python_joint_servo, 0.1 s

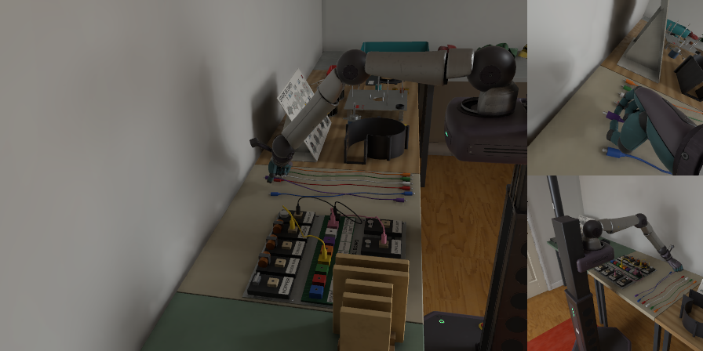R joints 7 91 -1 49 112 -36 -36, 716 -193 35, 33 0 -94, 2 -100 1, 2, tips 18 34 106, 18 58 108, 7 43 66, -10 41 59, -21 41 53. Torso joints 869. Base. Camera 279 1360 885, 25 -85 -46, -97 -25 -6
arm.servo_j([0.128, 1.597, -0.025, 0.848, 1.955, -0.624, -0.624])
arm.gripper.move(0.002)
arm.move_thumb(0.018, 0.034, 0.106)
arm.move_index(0.018, 0.058, 0.108)
arm.move_middle(0.007, 0.043, 0.066)
arm.move_ring(-0.010, 0.041, 0.059)
arm.move_little(-0.021, 0.041, 0.053)
torso.move(0.869)
base.move(0.000, 0.000, 0.000)

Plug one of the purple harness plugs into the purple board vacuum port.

arm.servo_j([0.132, 1.403, 0.004, 1.059, 1.916, -0.615, -0.766])
arm.gripper.move(0.000)
arm.move_thumb(0.018, 0.036, 0.105)
arm.move_index(0.019, 0.055, 0.106)
arm.move_middle(0.006, 0.044, 0.066)
arm.move_ring(-0.010, 0.041, 0.058)
arm.move_little(-0.021, 0.040, 0.054)
